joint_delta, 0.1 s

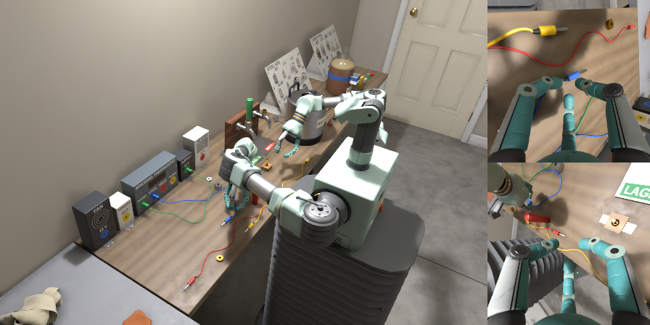R joints 110 81 -120 110 -72 66 -82, 416 -325 142, 14 63 -76, -16 -74 -65, 36, tips 0 -26 147, 23 13 147, -23 13 147. L joints 87 -14 -114 61 -135 139 126, 450 3 46, -17 62 -77, -20 74 64, 24, tips 0 20 146, 17 -10 147, -18 -10 147. Torso joints 286. Base. Camera -147 964 1105, 40 -70 -59, -85 -53 5

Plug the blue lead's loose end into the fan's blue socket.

R500500500500500500500499t500500500i500500501m500500501 L487529503550487485525500t500500500i500500501m500500500 B500500500
